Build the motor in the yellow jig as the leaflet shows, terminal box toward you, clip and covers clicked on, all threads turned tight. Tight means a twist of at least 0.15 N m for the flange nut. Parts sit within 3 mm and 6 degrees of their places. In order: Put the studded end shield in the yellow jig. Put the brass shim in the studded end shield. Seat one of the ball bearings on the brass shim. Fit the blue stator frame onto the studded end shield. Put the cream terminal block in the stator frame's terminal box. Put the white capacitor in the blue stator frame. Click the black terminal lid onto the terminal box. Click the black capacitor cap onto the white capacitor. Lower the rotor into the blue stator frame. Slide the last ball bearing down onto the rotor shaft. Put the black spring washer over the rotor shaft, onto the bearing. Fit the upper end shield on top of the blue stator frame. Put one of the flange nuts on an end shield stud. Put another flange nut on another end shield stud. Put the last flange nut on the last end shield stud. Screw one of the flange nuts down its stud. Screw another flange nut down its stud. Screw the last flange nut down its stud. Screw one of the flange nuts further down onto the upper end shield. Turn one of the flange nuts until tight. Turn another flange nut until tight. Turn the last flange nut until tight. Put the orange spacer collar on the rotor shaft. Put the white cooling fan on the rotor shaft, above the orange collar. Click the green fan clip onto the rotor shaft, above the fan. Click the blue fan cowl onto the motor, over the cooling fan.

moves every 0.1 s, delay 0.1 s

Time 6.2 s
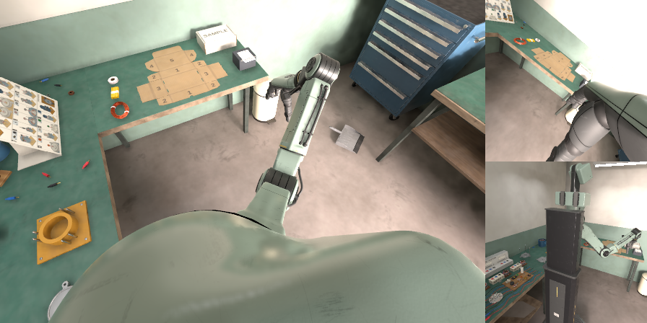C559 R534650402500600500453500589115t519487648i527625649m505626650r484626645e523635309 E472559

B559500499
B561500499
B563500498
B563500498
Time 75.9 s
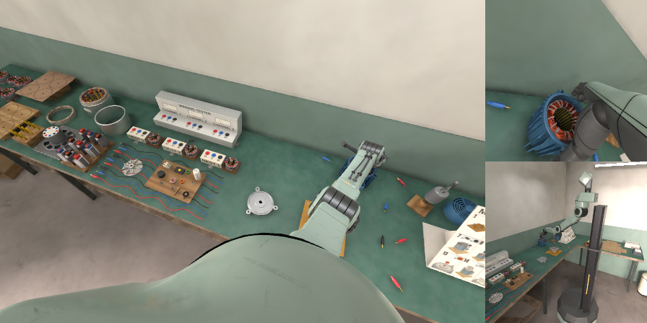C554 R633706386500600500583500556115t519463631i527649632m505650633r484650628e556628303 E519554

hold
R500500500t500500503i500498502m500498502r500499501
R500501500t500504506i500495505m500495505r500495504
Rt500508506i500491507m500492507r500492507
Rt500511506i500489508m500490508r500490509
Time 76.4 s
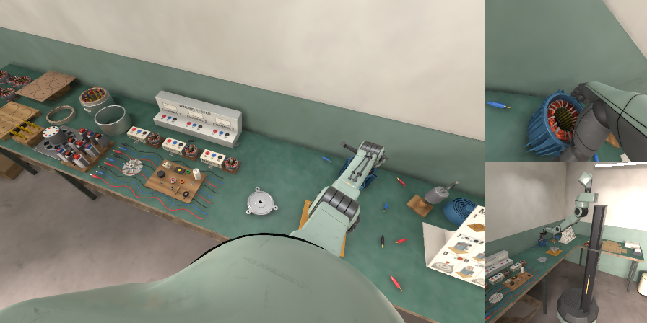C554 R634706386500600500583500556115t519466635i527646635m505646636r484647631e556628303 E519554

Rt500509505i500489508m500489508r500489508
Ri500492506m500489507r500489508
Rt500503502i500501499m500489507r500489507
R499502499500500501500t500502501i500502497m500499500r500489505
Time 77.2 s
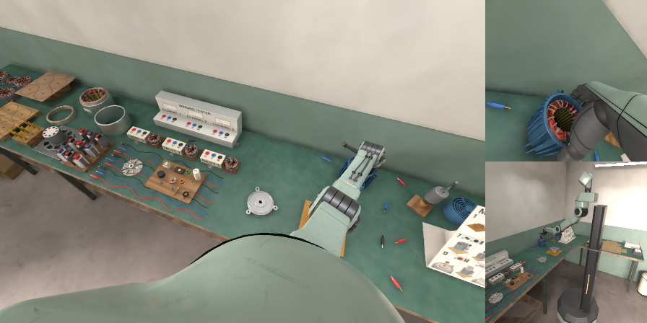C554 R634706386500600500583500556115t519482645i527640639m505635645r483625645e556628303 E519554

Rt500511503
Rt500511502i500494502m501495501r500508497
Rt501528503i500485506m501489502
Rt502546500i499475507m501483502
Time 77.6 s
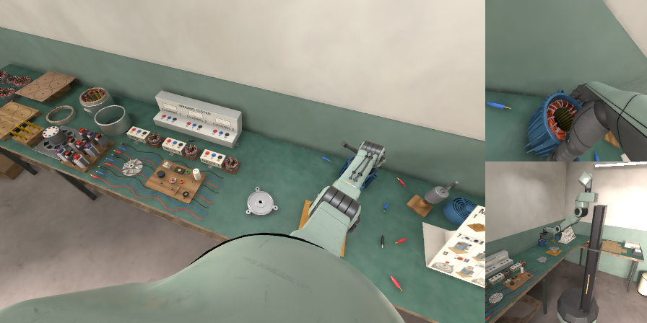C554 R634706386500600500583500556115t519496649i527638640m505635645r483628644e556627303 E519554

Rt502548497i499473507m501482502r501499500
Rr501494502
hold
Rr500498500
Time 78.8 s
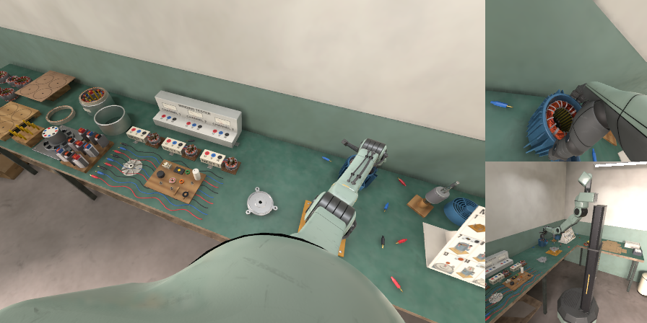C554 R631701384498600499583502556110t520505651i527636641m505633645r484627644e553631299 E519554

R488452485r500501500
R486456484r500494502
R485459484
R485457484r500501500
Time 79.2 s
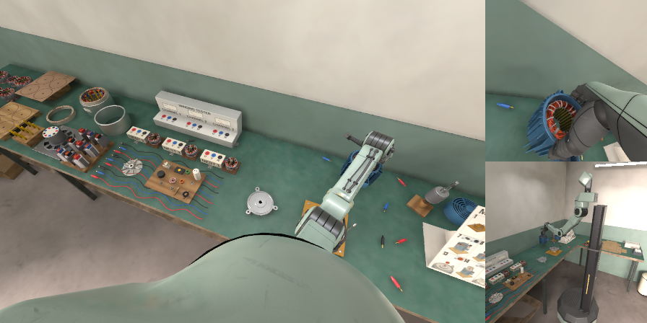C554 R626685378499600500583501556110t520505651i527636641m505633645r484627644e548639294 E519554

R485458483r500506498
R484458482
R484458481
R483459481r500495501
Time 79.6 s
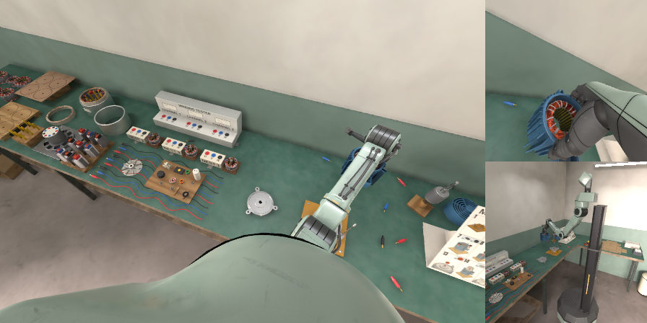C554 R619671370499600500583501556110t520505651i527636641m505633645r484631642e544644289 E519554

R482461480r500493502
R480465477
R478469474
R477474472500501500500t501543495r500507498
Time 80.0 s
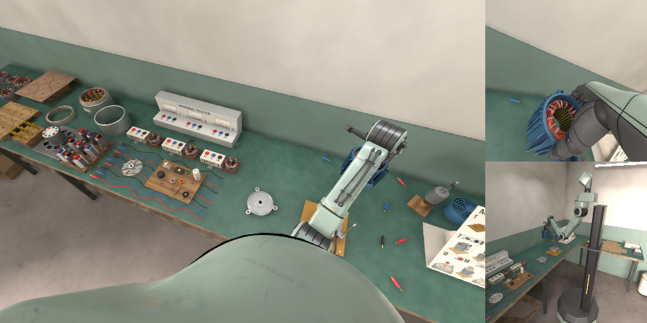C554 R611659361499600500583501556110t520505651i527636641m505633645r484625644e542647286 E519554

R476478470
R474484470
R474488469i499474506r500495501
R474491468r500492502
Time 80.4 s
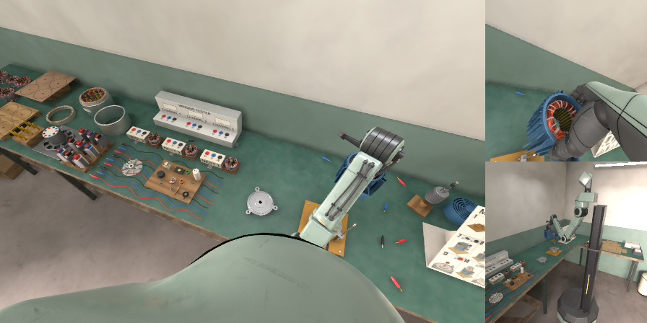C554 R600653348499600500583501555110t520505650i527636641m505633645r484632642e536652280 E519554

R474492468
R474493469
R475493469500501500500t500543496r500507498
R480494471
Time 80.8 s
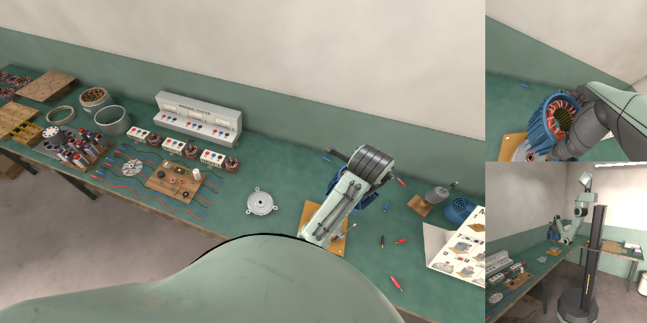C554 R589653334499600500584501555110t520505650i528636641m505633645r484625644e529658271 E519554

R485495475500501500500
R491499482t501544496r500494502
R496503490
R499501497
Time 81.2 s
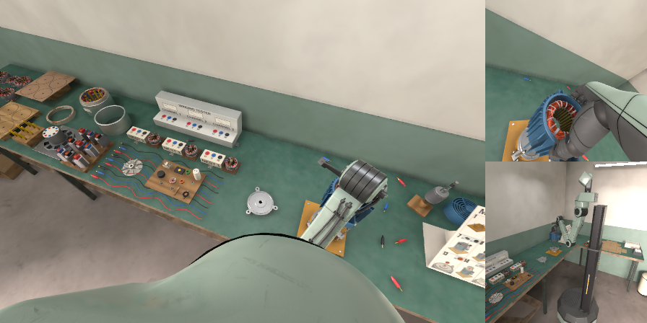C554 R583655325498600499584502554110t519505650i528635641m505633645r484628643e523661264 E519554

Rt502544496r500506498
hold
R499494499
Rr500494502
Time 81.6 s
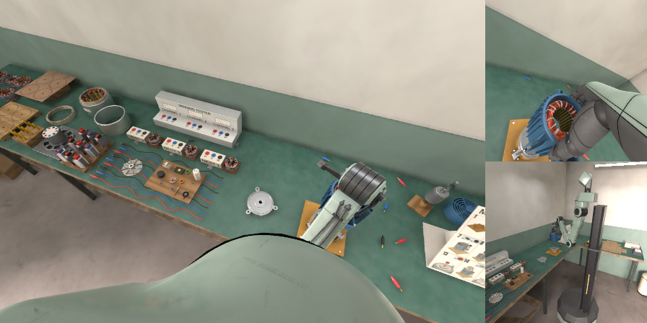C554 R583656325498600499584502554110t519505650i528635641m505633645r484631642e522662263 E519554

R499497498
R500501497
R500503497r500506498
R499502498
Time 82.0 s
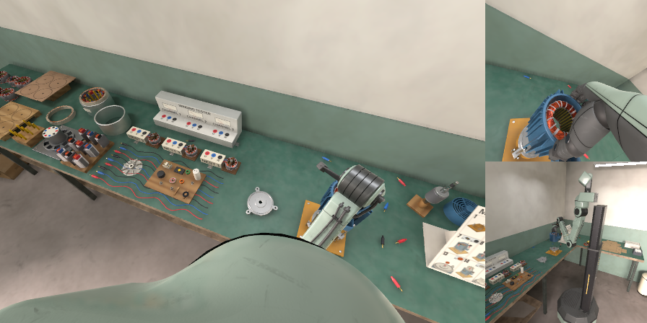C554 R583658324498600499584502554110t519505650i528635641m505633645r484625644e521662262 E519554

R499501499
R499501499r500496501
R499500499r500492502
R499500499
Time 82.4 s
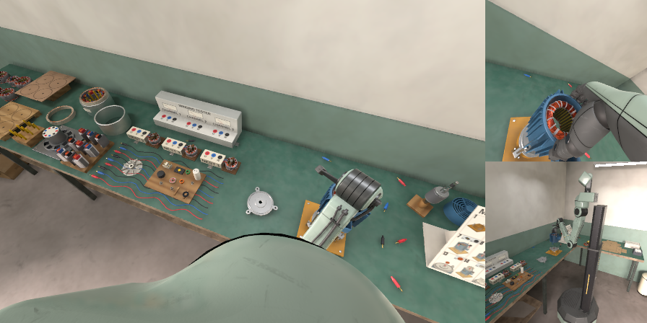C554 R583661324498600499584502554110t519505650i528635641m505633645r484629643e519663259 E519554

R499498499r500499500
R499496499r500507498
hold
hold
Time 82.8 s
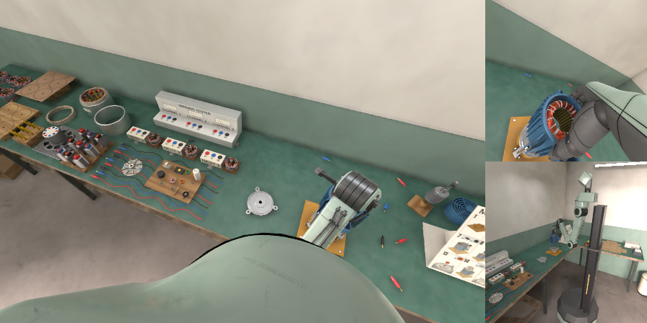C554 R583663324498600499584502554110t519505650i528635641m505633645r484629643e518663258 E519554

Rr500494502
hold
hold
R499493498r500506498
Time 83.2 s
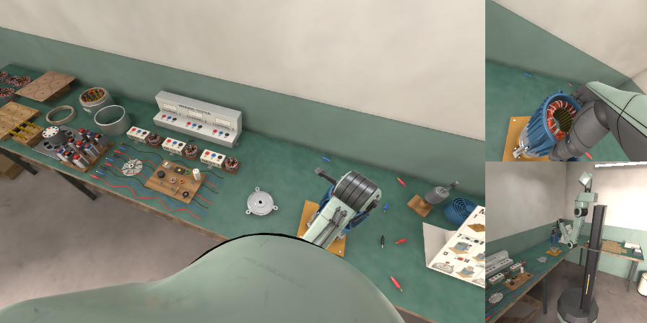C554 R583663324498600499584502554110t519505650i528635641m505633645r484625644e518663258 E519554

hold
hold
Rr500494502
hold
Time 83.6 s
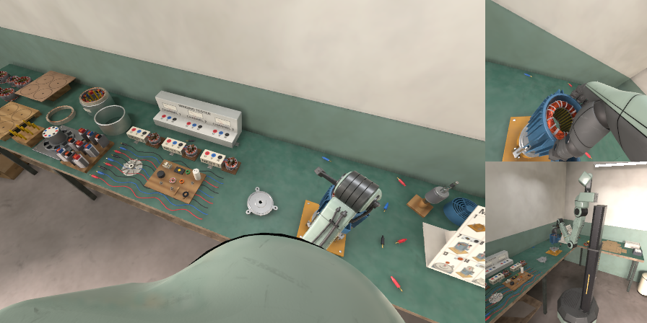C554 R583662324498600499584502554110t519505650i528635641m505633645r484632642e518663258 E519554

R499496499
R499502499501500500500r500506498
R499509499
R499515499
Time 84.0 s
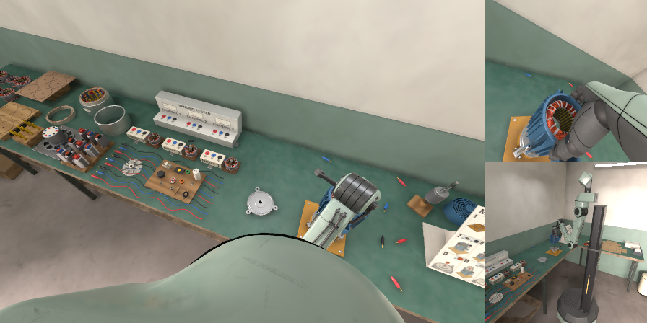C554 R583665324498600500584502554110t519505650i528635641m505633645r484629643e517664257 E519554

R499519499r500495501
R499520499r500492502
R499520499
R499519499501501499500r500506499
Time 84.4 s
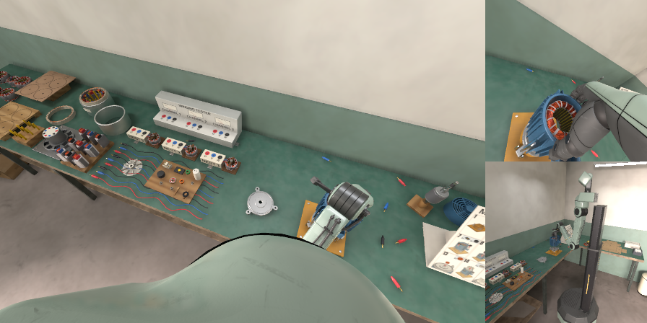C554 R583675324498600499584502554110t519505650i528635641m505633645r484625644e513665252 E519554

R499518499
R499516500
R499512500r500499500
R499507499
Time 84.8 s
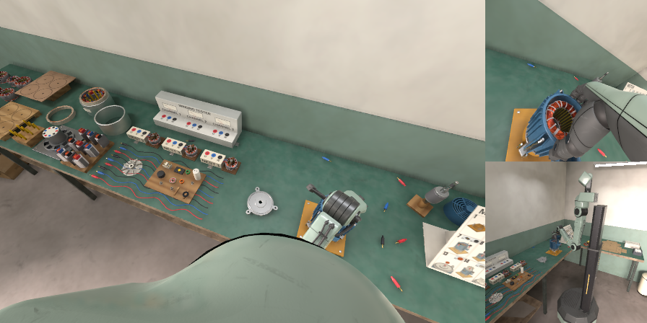C554 R583686324498600499585502553110t519505650i528635641m505633645r484632643e508665248 E519554

R499504499
R500502499r500496501
R500500499
hold
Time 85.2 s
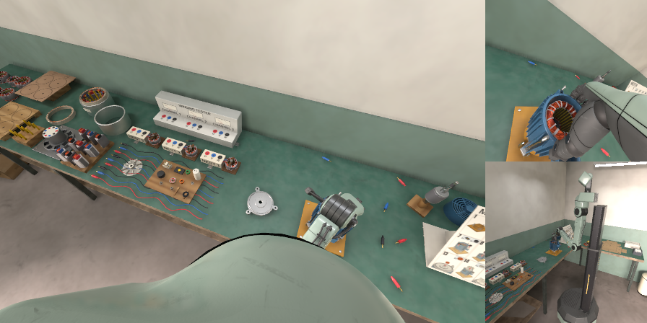C554 R583690324498600500585502553110t519505650i528635641m505633645r484628643e507666246 E519554

hold
R499493499t502537498i499478506m500486502r500501500
R499497499t501516501i499491503m500494501
Rt500501500i500501500m500501500
R499496499t499500500i500501499
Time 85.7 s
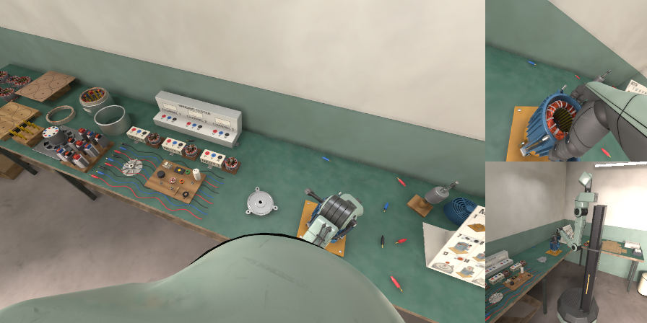C554 R583691324499600500585501553111t520503650i528635641m504633645r484628644e507666246 E519554

R499496499500500501500t499500500i500501499m500501499r500501499
Rt500500501m500501499
Rt500498500i500502498m500502497r500503498
Rt500492499i500507494m501506495r500507496
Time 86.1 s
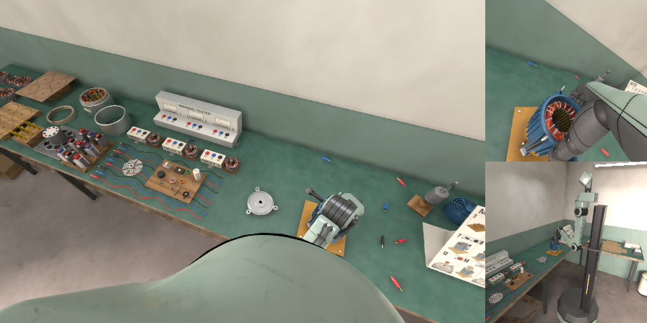C554 R583689324498600500585502553115t519502651i528638640m504635644r484629643e507666247 E519554

Rt500481494i499514489m501509493r500511493
Rt501475490i499515488m501511492r500514491
Rt500474488m500511491r500514490
Rt500480490
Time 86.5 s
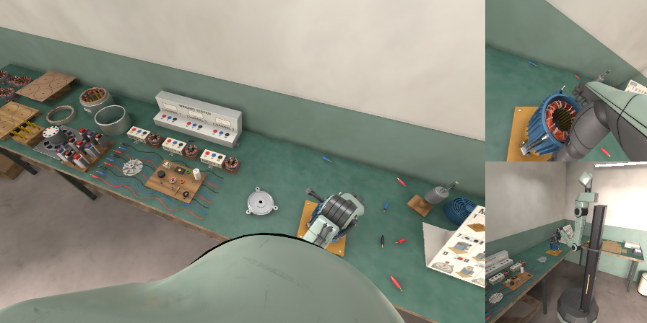C554 R583690324498600500585502553115t520481644i527652628m505646636r484642634e507666247 E519554

Rt497489494m500504497r500504497
R500499500t500495497m500500501r500500501
R501493501t501498498m500498502
R502487501m500497502r500499501
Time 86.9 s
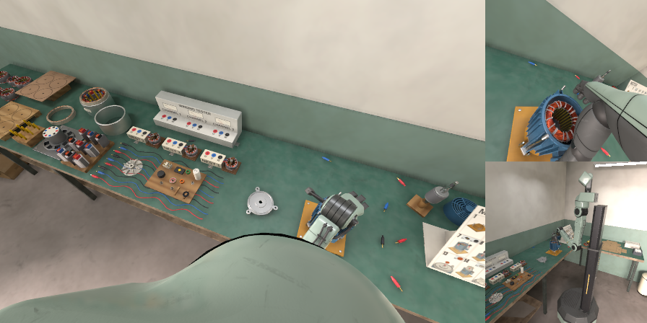C554 R583689324498600500585502553115t518465636i527655626m505651632r484648630e507666247 E519554

R502483501i500499501m500497502
R502482501i500499502m500497503
R501478501i500498503m500498502
R501475501i500497503
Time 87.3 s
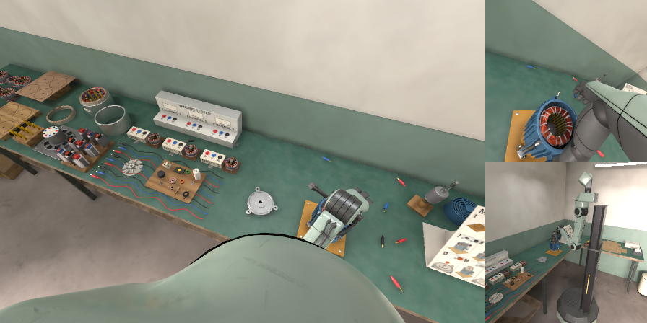C554 R584682325498600500585502553115t520464635i527654627m505647635r484647631e510665249 E519554

R501477501i500497503
R500482500i500497502
R500490500i500497502
Ri500497502
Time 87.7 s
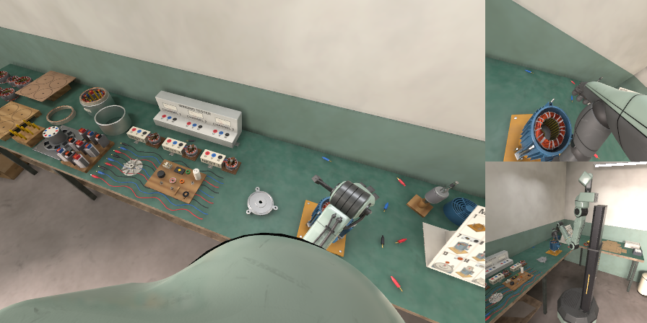C554 R584673325498600500585501553115t520465635i527650631m505647635r484647631e514665254 E519554

Ri500497503
Ri500497503
hold
hold
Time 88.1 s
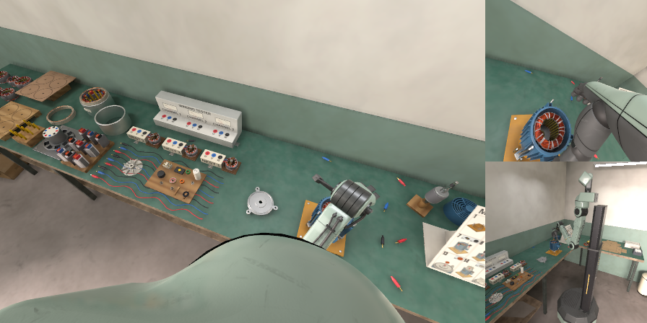C554 R584672325498600500585502553115t520465635i527647634m505647635r484647631e514665254 E519554

hold
R500501500
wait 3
B500500502
B500500505
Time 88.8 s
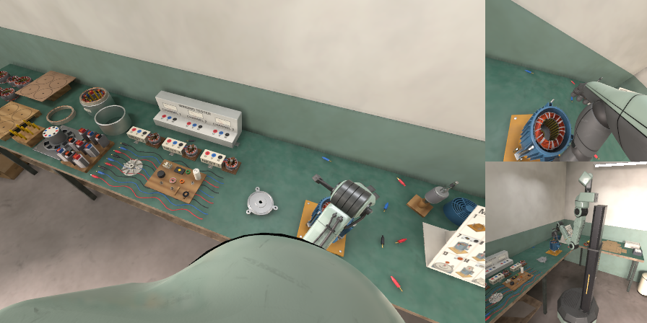C554 R584673325498600500585502553115t520465635i527646634m505647635r484647631e514665254 E519554

B500500509
B500500514
B500500519
B500500523
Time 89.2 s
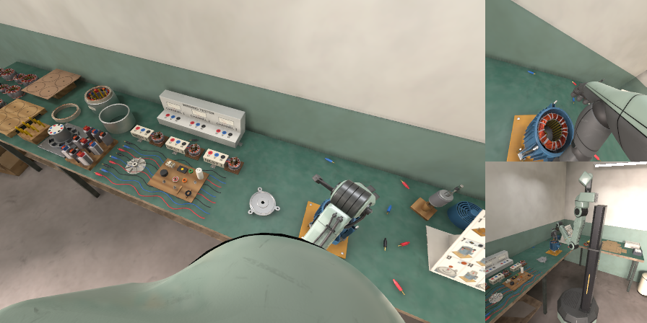C554 R584673325498600500585502553115t520465635i527646634m505647635r484647631e514665254 E519554

R500500501 B500500527
B500500532
B500500536
B500500540
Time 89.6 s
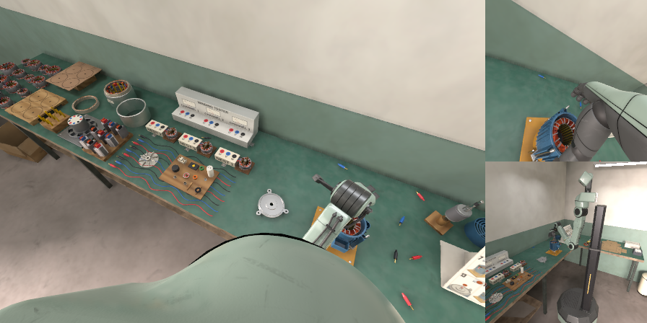C554 R584673325498600500585502553115t520465635i527646634m505647635r484647631e514665254 E519554

B500500544
B500500548
R499500500 B500500550
B500500553
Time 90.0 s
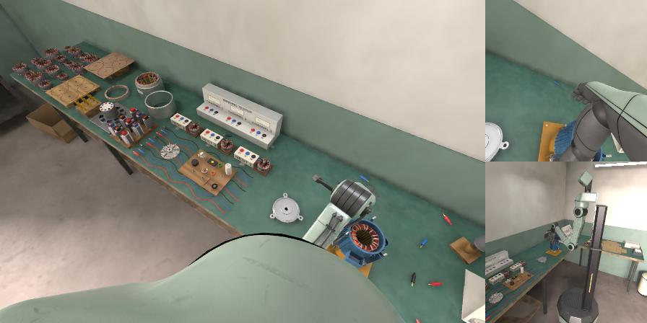C554 R584673325498600500585502553115t520465635i527646634m505647635r484647631e514665254 E519554

B500500557
B500500560
B500500562
B500500563
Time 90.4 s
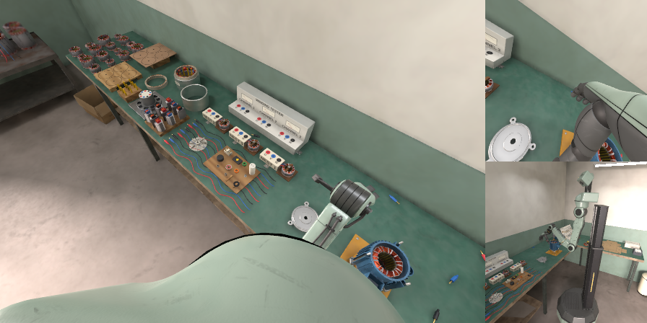C554 R584673325498600500585502553115t520465635i527646634m505647635r484647631e514665254 E519554

B500500565
R500499501 B500500568
B500500569
R499500500 B500500569
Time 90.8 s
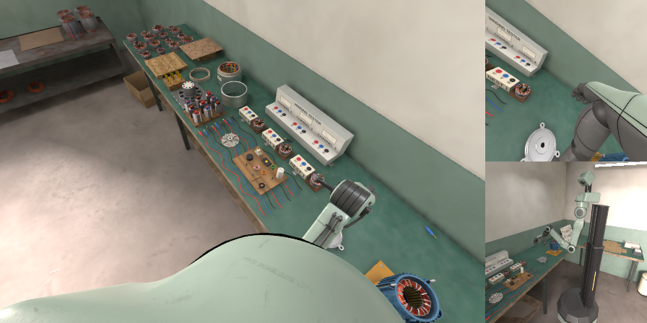C554 R584673326498600500585502553115t520465635i527646634m505647635r484647631e514664254 E519554

B500500570
B500500571
B500500570
B500500570
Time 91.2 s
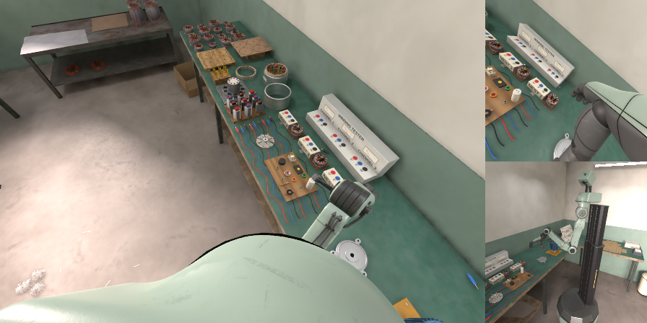C554 R584673326498600500585502553115t520465635i527646634m505647635r484647631e514665254 E519554

B500500569
B500500569
B500500567
B500500566
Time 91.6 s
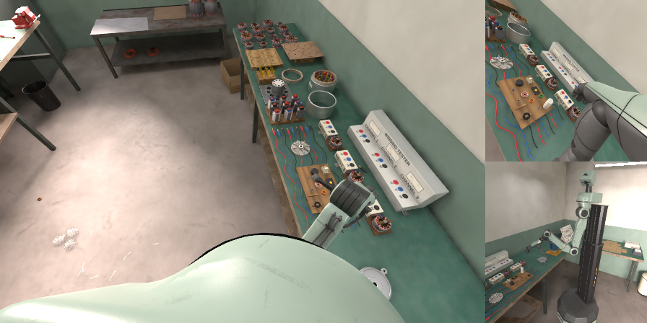C554 R584673325498600500585502553115t520465635i527646634m505647635r484647631e514665254 E519554

B500500563
B500500561
B500500559
B500500557
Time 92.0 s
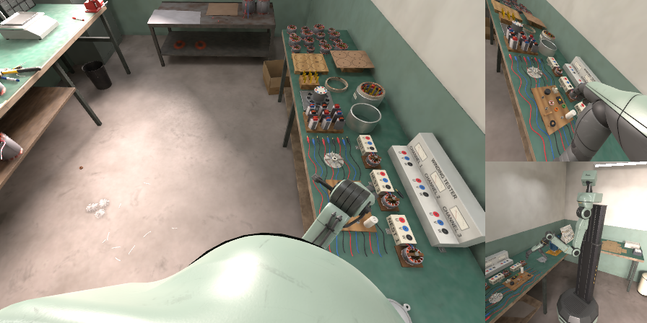C554 R584673326498600500585502553115t520465635i527646634m505647635r484647631e514665254 E519554

B500500553
R501500500 B500500550
B500500547
B500500543
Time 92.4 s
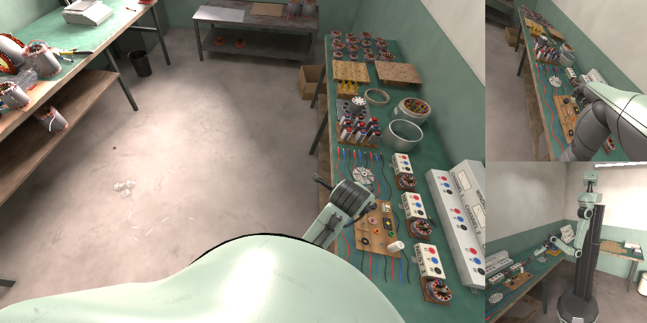C554 R584673326498600500585502553115t520465635i527646634m505647635r484647631e514665254 E519554

B500500539
B500500535
R500500499 B500500531
B500500527
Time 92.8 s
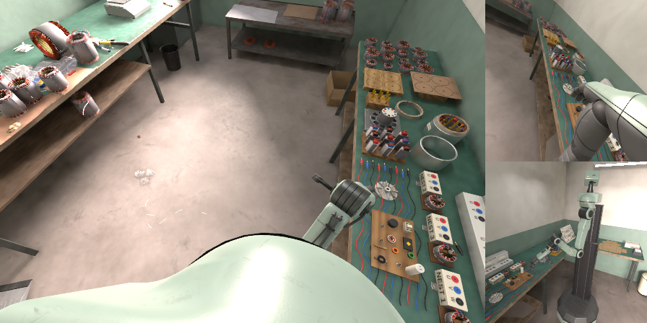C554 R584673326498600500585502553115t520465635i527646634m505647635r484647631e515664254 E519554

B500500522
B500500518
R501500499 B500500513
B500500508
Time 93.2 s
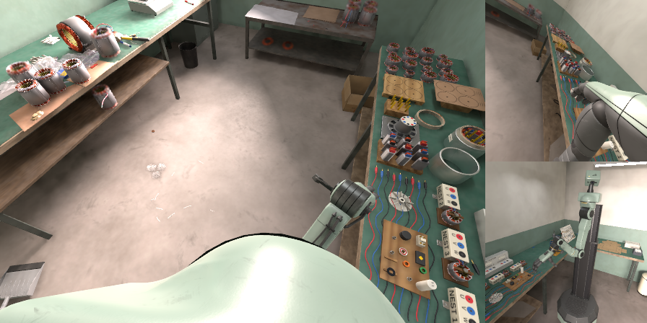C554 R584673325498600500585502553115t520465635i527646634m505647635r484647631e514665254 E519554

B500500504
B505500501
B515500500
B528500500
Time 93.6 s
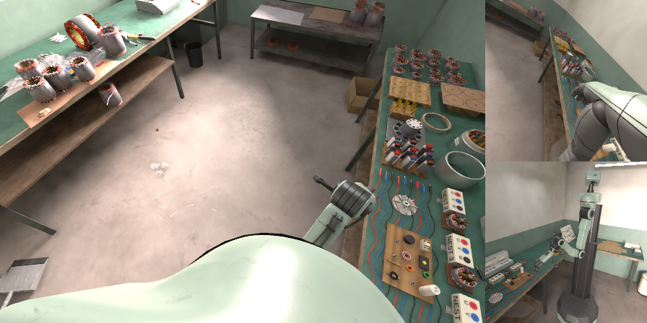C554 R585673325498600500585502553115t520465635i527646634m505647635r484647631e515665255 E519554

B539500500
B547500500
B552500500
B554500501
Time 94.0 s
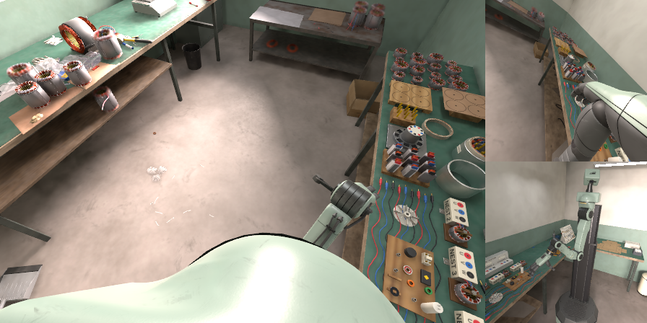C554 R585673325498600500585502553115t520465635i527646634m505647635r484647631e514665254 E519554

B553500501
B549500501
B543500501
B533500501
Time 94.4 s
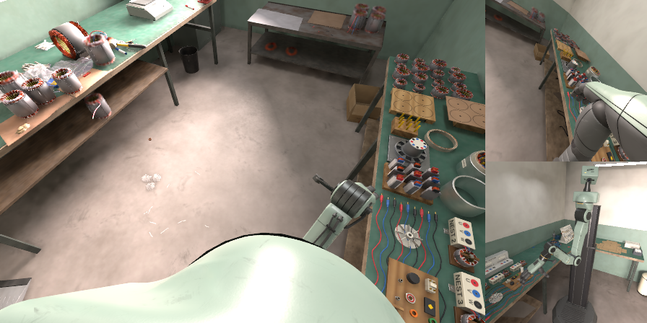C554 R585673325498600500585502553115t520465635i527646634m505647635r484647631e514664254 E519554

B522500500
B509500500
B501500498
R499498498 B499500493
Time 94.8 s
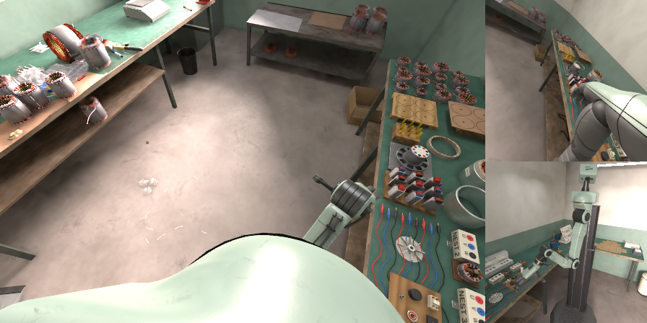C554 R584673325498600500585502553115t520465635i527646634m505647635r484647631e514664253 E519554

B500500488
B500500483
B500500478
R500500499 B500500473
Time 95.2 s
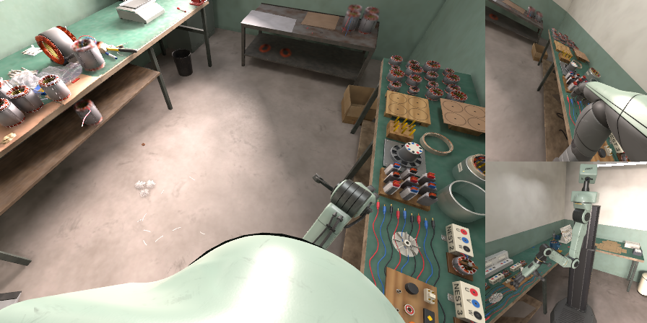C554 R585673325498600500585502553115t520465635i527646634m505647635r484647631e515664254 E519554

B500500468
B500500464
R501500500 B500500460
B500500456
